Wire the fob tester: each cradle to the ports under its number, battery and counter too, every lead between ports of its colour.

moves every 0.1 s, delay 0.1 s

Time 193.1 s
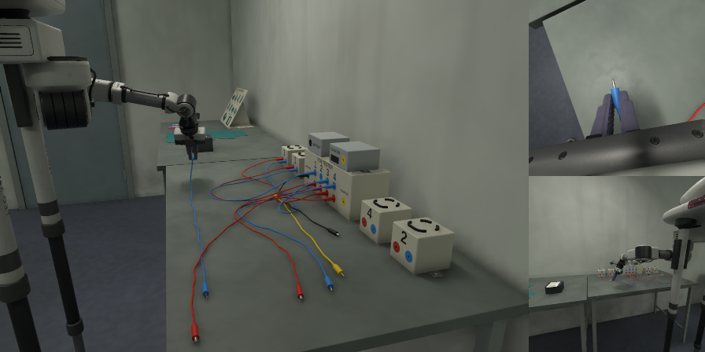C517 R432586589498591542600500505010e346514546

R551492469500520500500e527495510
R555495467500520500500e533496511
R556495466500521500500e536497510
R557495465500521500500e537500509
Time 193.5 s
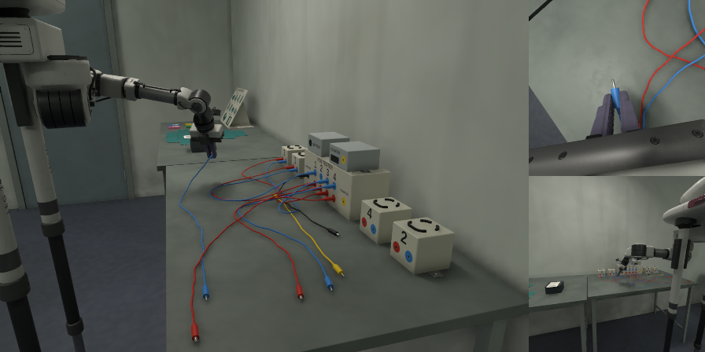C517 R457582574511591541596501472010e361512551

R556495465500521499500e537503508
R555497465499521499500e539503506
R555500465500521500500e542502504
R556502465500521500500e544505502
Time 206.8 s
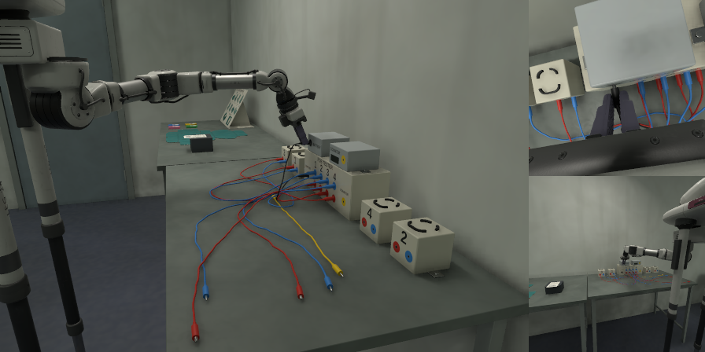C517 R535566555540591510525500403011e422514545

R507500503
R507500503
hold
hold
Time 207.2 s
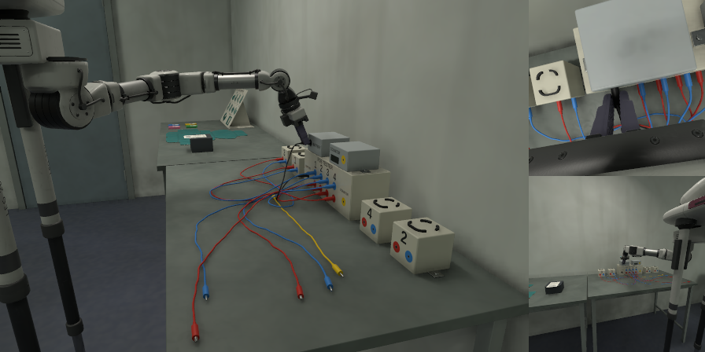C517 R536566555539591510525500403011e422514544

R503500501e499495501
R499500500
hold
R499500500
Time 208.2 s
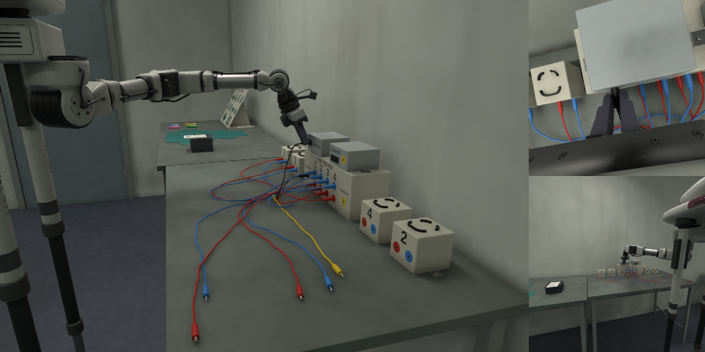C517 R536566555541591511525500403011e421513545

hold
hold
hold
hold
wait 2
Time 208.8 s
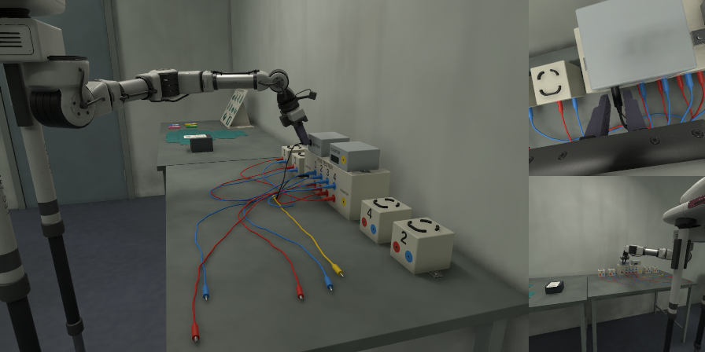C517 R535566555540591511525500403021e421513545

R496496499
R492491498500501500500
R485485496500503500500
R480480493500505500500
R474479487500507500500
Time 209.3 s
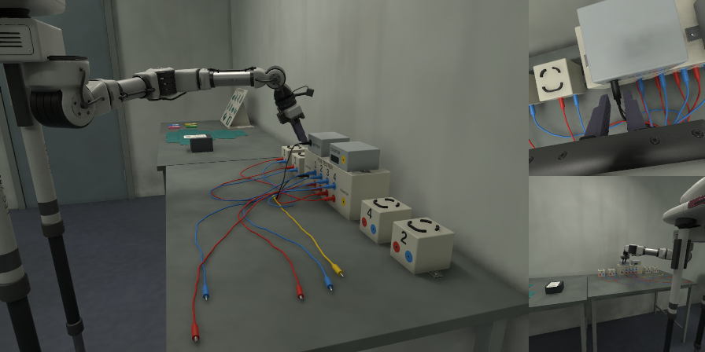C517 R532563554541591510523500403021e417512546

R470481479500510500500e471488508
R469490469500514501500e468494508
R469498461500517501500e472499507
R469507452499519500500e472506507
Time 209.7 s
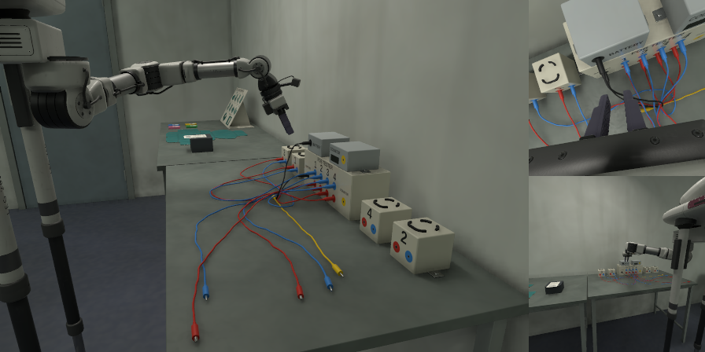C517 R519555546542591504508501400021e405508550

R469512447499521500500e475510506
R469514444500522501500e481509504
R469515443500522501500e485510503
R473515443499521500500e491511502
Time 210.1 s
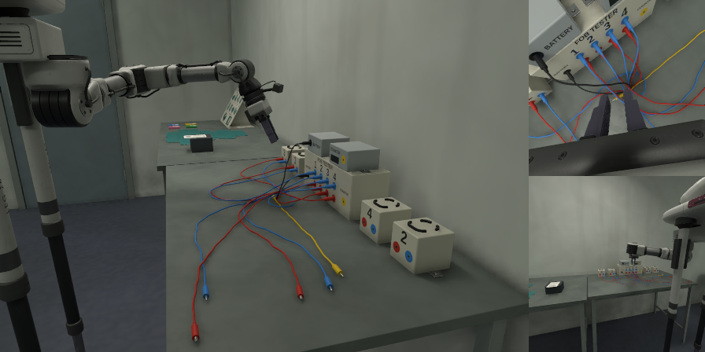C517 R504560521541591490475501403021e393511553

R480515444499520500500e500510501
R492515444500519501500e516508499
R504514444500517501500e531507496
R516514444499515500500e543508492
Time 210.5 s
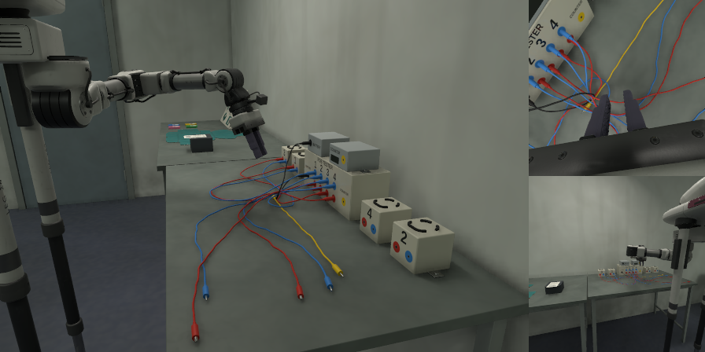C517 R497566497536591479448500414021e399515552

R525513444499513500500e551509488
R529513444500513500500e555508483
R530513444500513500500e554507479
R529513445499512500500e552508475
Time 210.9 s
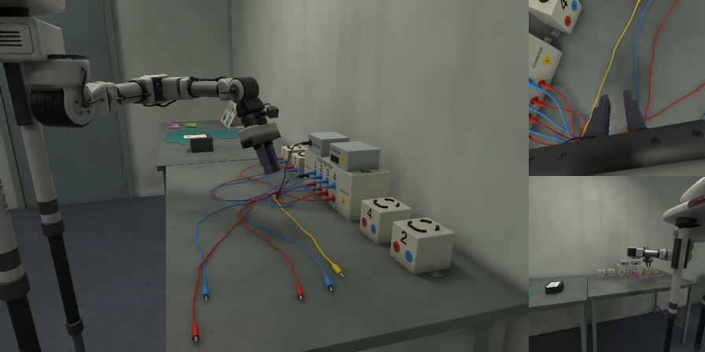C517 R508572473531591472432500427021e422518545

R529512445499512500500e552509470
R530512445500513500500e551509466
R530513444500513499500e548509462
R529513445500512499500
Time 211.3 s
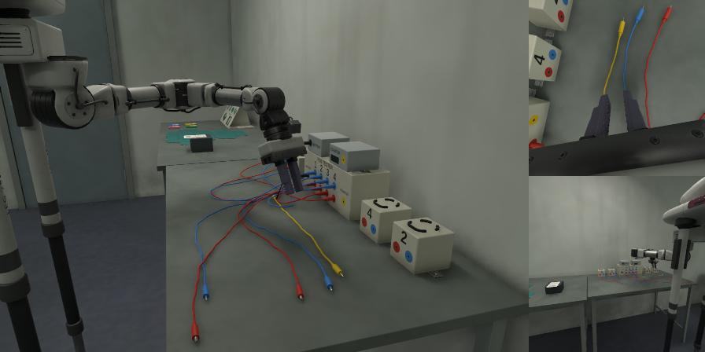C517 R518576452525591467421499439021e438521534

R529513446500512500500
R528513448499512500500e536510455
R525516453499512499500
R520520464500511499500
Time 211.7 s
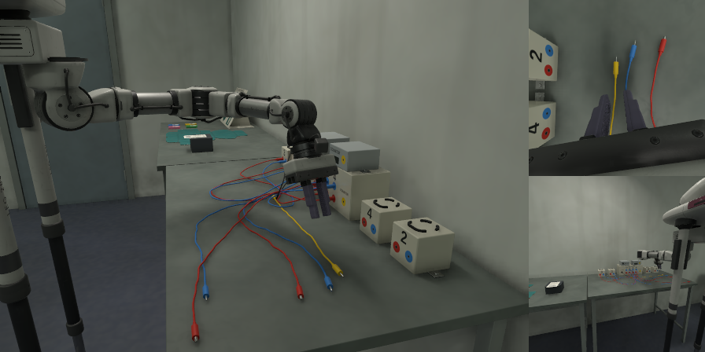C517 R532583426517591462410499457021e459527511

R514524474500511500500
R508526486500509500500
R503525495499507499500
R501518499499505499500
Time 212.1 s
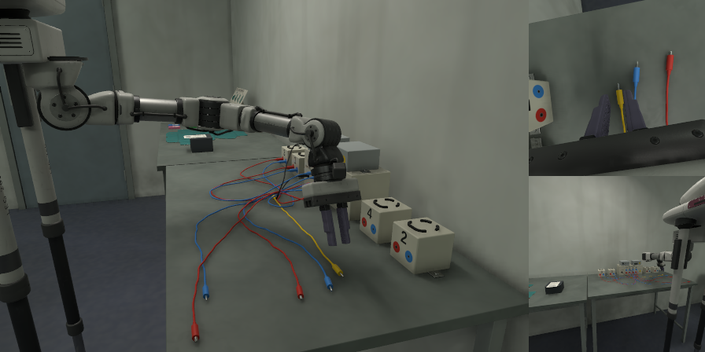C517 R537592416512591460405499470021e464533501

R500512500500503500500e500505497
R500506500500502500500e500499499
Re500499500
hold
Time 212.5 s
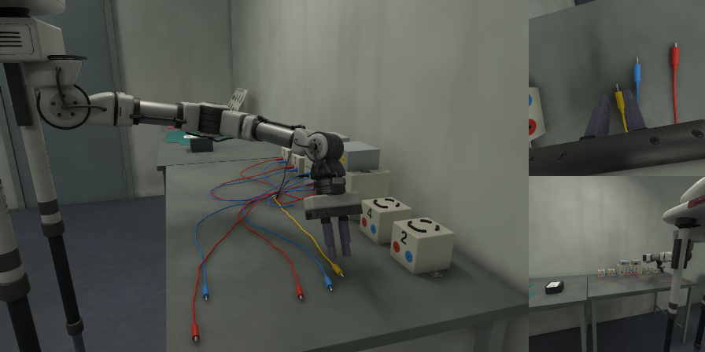C517 R537598416510590458403499475021e464536500

hold
R499503501
R499507502
R499512502
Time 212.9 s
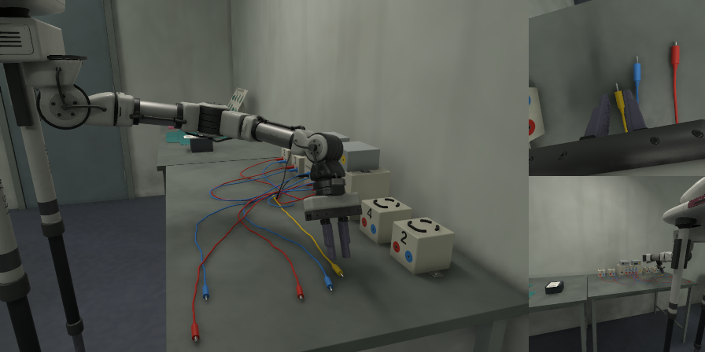C517 R537599416510590458403499475021e463536500

R499514502
R499514502
R499512501
R500508500
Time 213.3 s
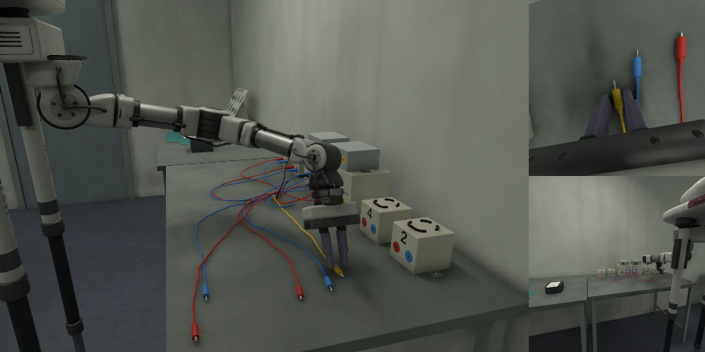C517 R536605417510590458403499475021e463540500

R500505500
hold
R500502500501500500479
hold
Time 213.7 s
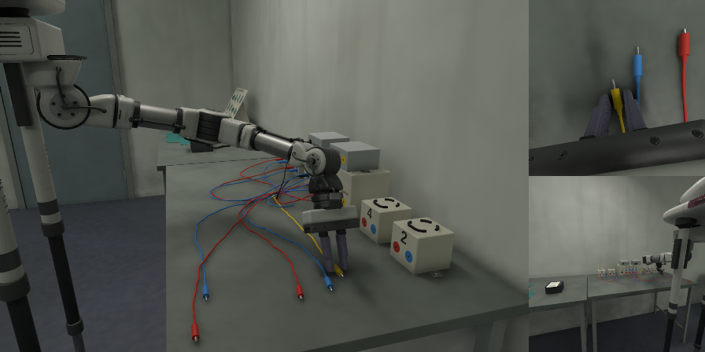C517 R536606417510591459403500475021e463541500

hold
hold
hold
R499502500
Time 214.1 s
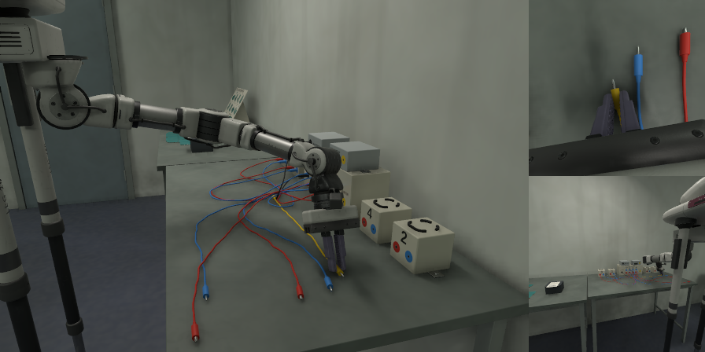C517 R536606417510591459403500475010e463540500

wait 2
R500499498
R500496496
R502491491
R504487487499500500500e505492492
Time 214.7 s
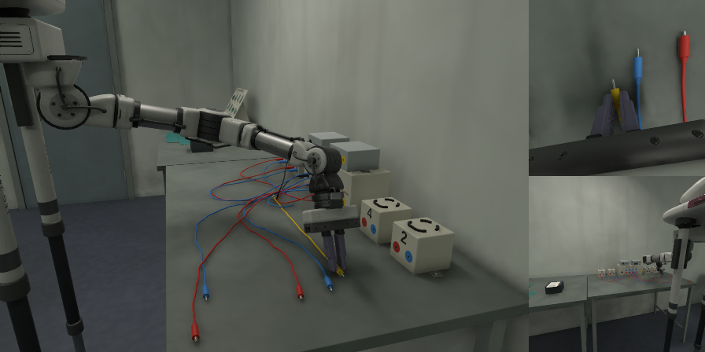C517 R536605416510591459403499475010e463540500

R505485481498500500500e507491488
R507485476498500499500
R508485470497500499500
R509486468496499499500
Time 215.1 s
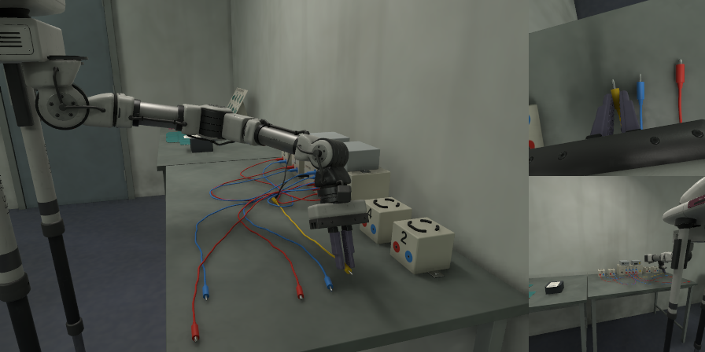C517 R539598405510589456403499475010e467537492

R509487466495500498500
R509486466495500498500e507497477
R510482466494500498500e507494477
R510478466493500498500e506493478
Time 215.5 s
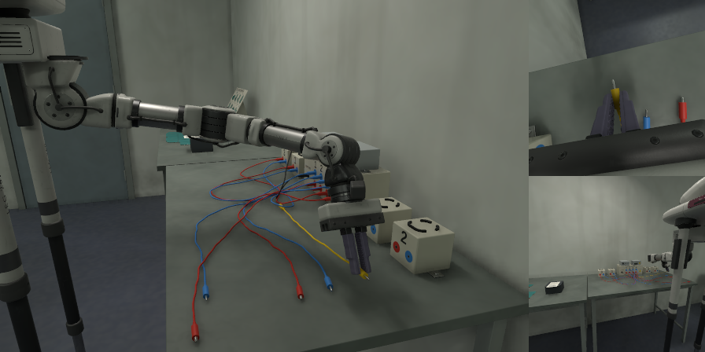C517 R543592391512586450403499475010e470536482

R509473468493500498500
R509469469493499498500
R508466469492499498500
R508465469492500498500
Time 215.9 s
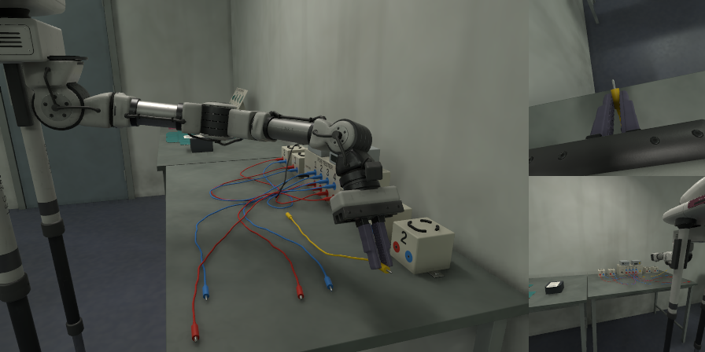C517 R547579377515579441403499475010e471533473

R508464472492500497500
R507464474492500497500e502489485
R506464476492500498500e501488486
R506462478491500498500e502488486
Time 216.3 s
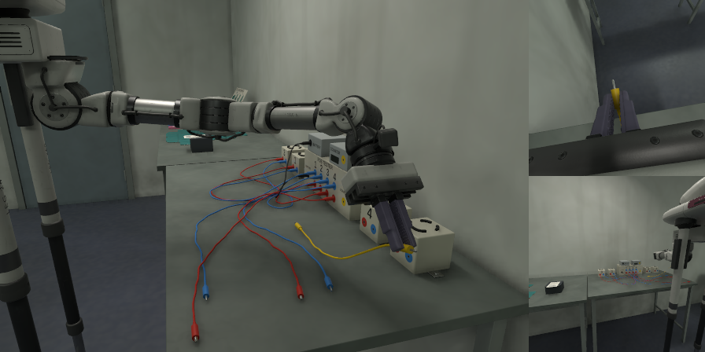C517 R550563365517571432403500475010e472528465

R506462480491500498500
R505463482492500497500
R504466484492500497500
R504470487493500498500
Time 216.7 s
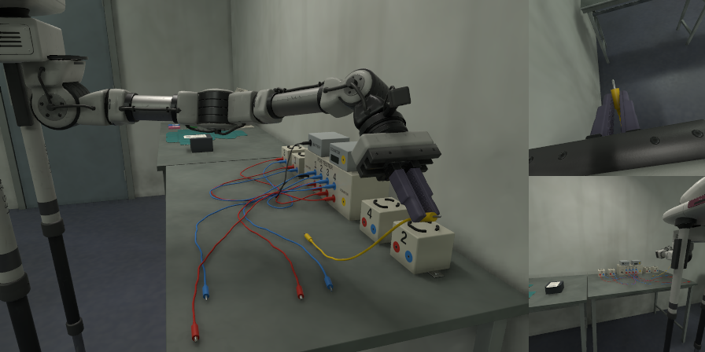C517 R552547357520562424403500475010e473524460

R503479491495500499500
R502487493497500499500
R501494497
hold
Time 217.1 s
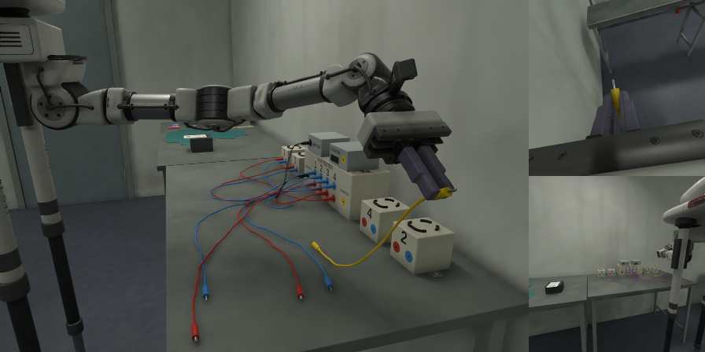C517 R553541354520557421403500475010e473523458

hold
hold
R500501502501497501500
R500501505502494501500
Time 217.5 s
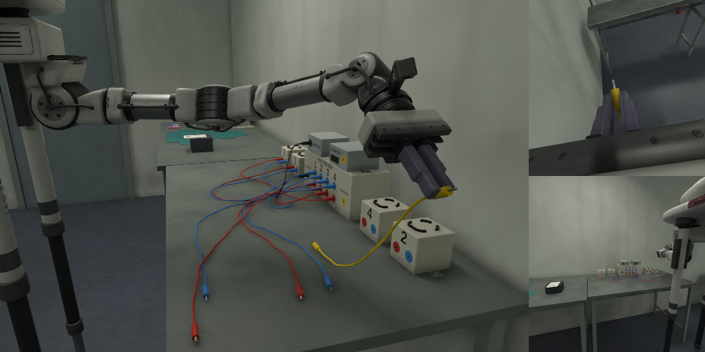C517 R553541354521558421404499473010e473523459

R499503515503490501500e501493525
R497506525504487501500
R494510539505485502500
R492513549505484503500e493487552
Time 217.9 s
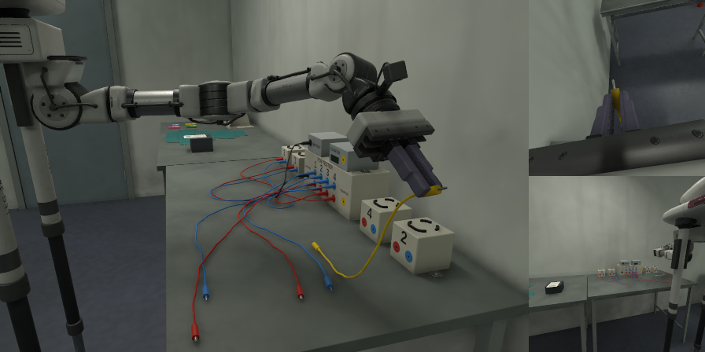C517 R552544365534563430410500456010e472520473

R492515556505483503500
R491516558505483504500
R491516558505483504500e485488544
R492517558505483505500e484486539
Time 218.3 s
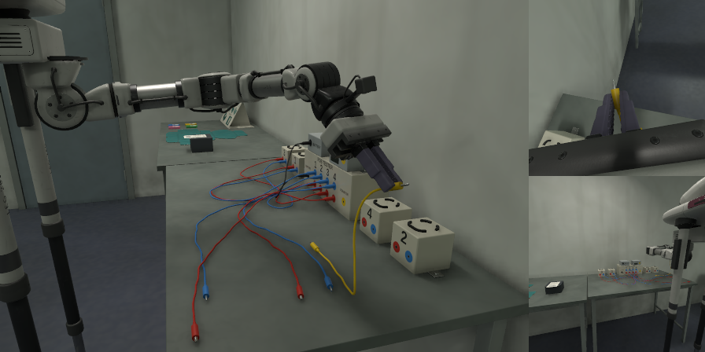C517 R549550386546568443422500438010e469516490

R492517559505482505500e482487537
R492516559504482505500e482489533
R492517559504483505500e481494532
R492518558504483505500e482495528
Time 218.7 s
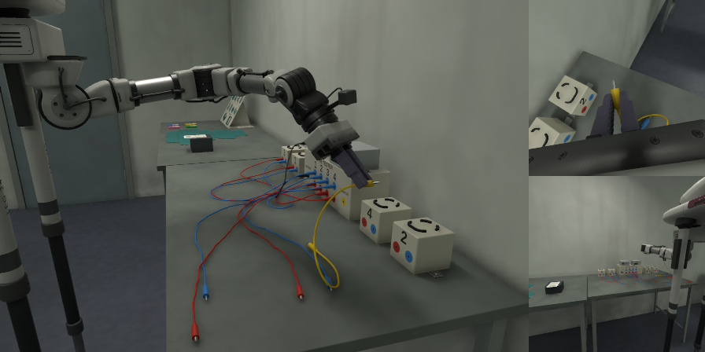C517 R545557412554575460441500419010e461510506

R493520558503483505500e482497526
R493521558503484506500e482498524
R493521558502484506500e482501523
R493521558502483506500e482500521
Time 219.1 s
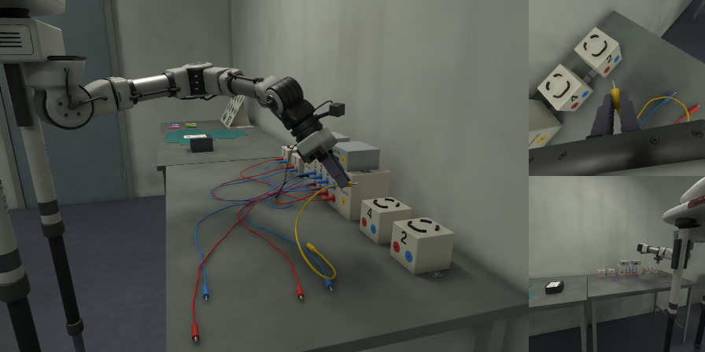C517 R542566440555581479465500406010e451509521

R493522558502483505500e482502520
R494522558502483505500e483503518
R494523558501483506500e483504517
R494522557500484506500e485507515
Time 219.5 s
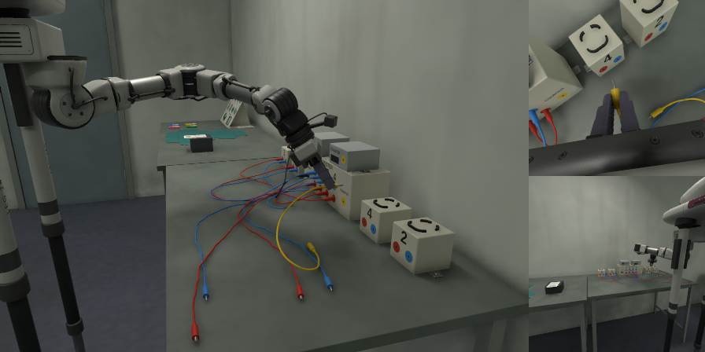C517 R539575462552585493487500401010e445510527

R495523554500484506500e486506513
R498524547500485505500
R503525537500487505500
R508525527500488504500
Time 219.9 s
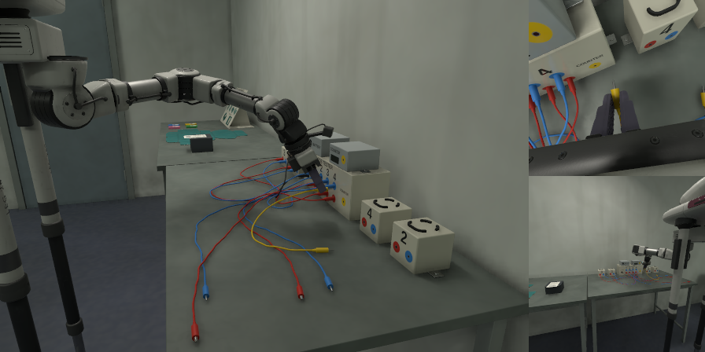C517 R538585484545589504510500400010e440513533

R510525516500490503500
R511522508500493502500e511511491
R509516503500495502500e511508492
R507510502500497501500e506505494
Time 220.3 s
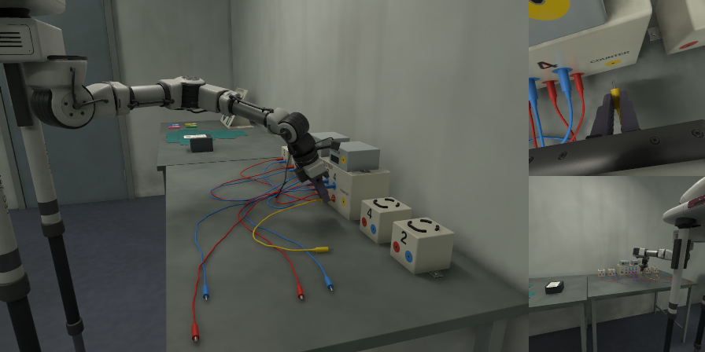C517 R543595490540591510523500403010e443519531

R503505500e503503498
R501501500e501501500
Re500500500
hold
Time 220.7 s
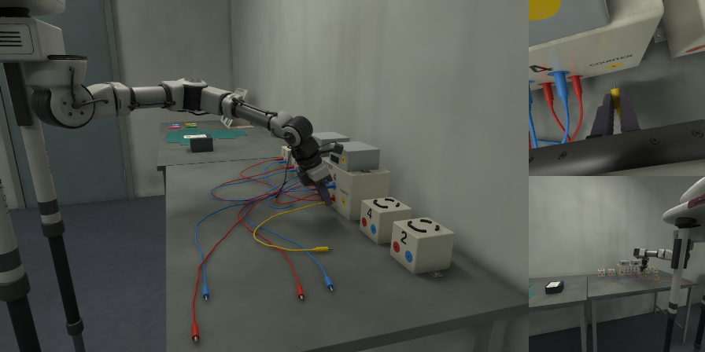C517 R544597491540591510524500403010e445521529

R500500500500499500500
hold
R501500499500500500500
R504499499
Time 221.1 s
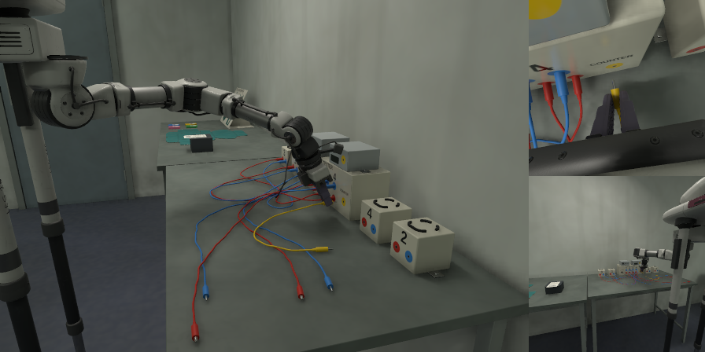C517 R544597490540591511525500403010e445521529

R507499499
R509499499
R510500499
R509500501
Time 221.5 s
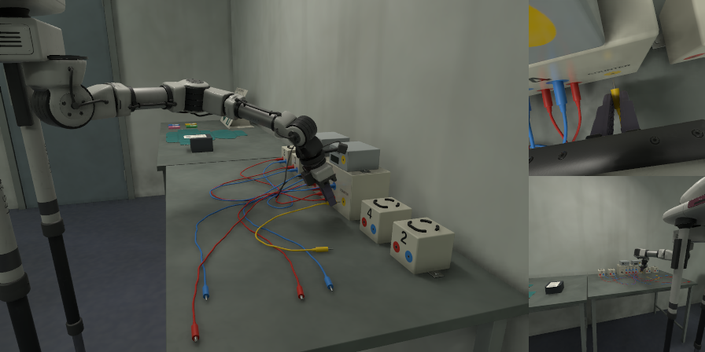C517 R548597490539591511525500403010e447522526

R508500502500500499500
R508500503
R508500503
R509500503e505498495
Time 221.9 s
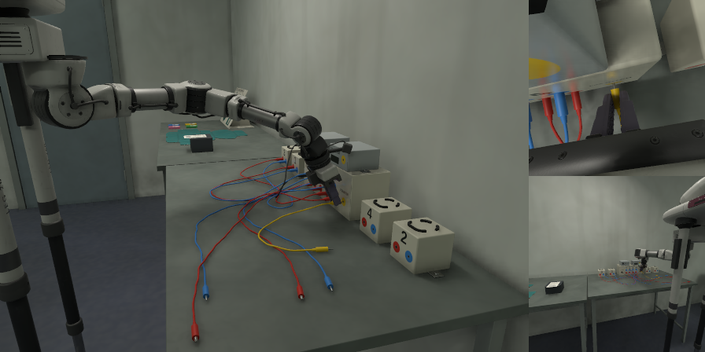C517 R550597491540591510525500403010e448523525

R510500503
R510500503
R509500503
hold
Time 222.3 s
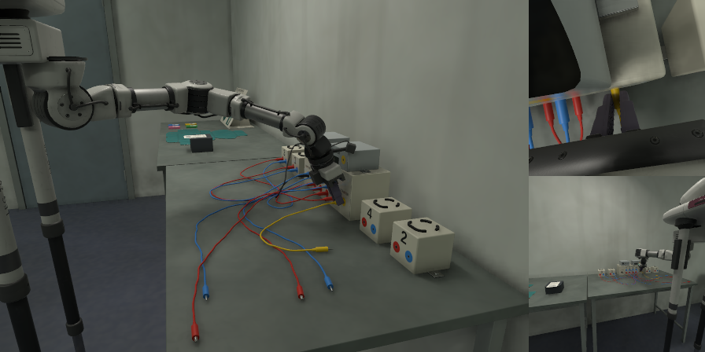C517 R552597491538592510525500403010e450522523

hold
R503500501
R499500500
R498500500
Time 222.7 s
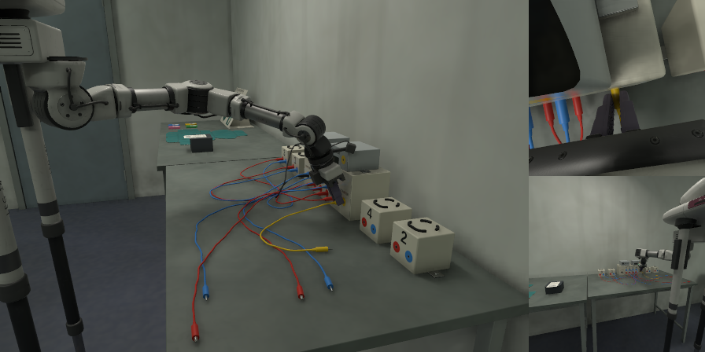C517 R552597491540591510525500403010e449522524

hold
hold
R500499500500500500500
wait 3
R499500500500500500510
hold
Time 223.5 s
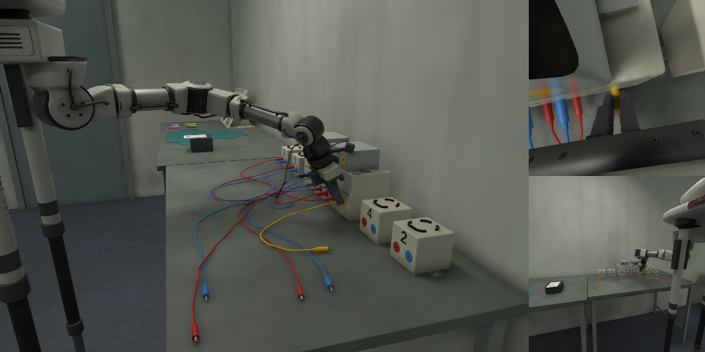C517 R552597491541591510525500403010e449523524

hold
hold
hold
hold
R496496499
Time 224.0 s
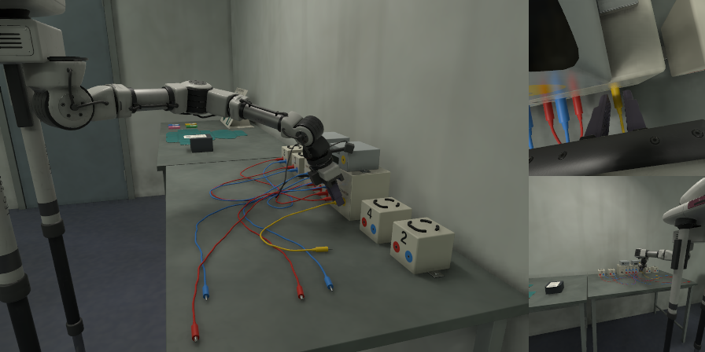C517 R552597491541591510525500403020e449523525

R491491498
R485484496
R480479493
R476476485501501501500e489480509
